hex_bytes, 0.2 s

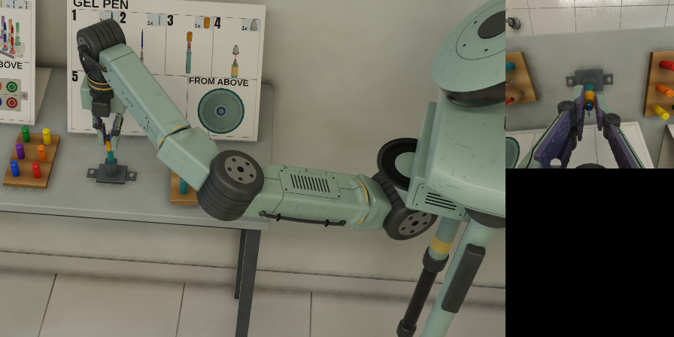R -201 1226 1206, 0 100 0, -100 0 10, 13. Camera 1341, 5 73 68, 100 -7 0

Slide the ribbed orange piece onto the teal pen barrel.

800800800800800800C38
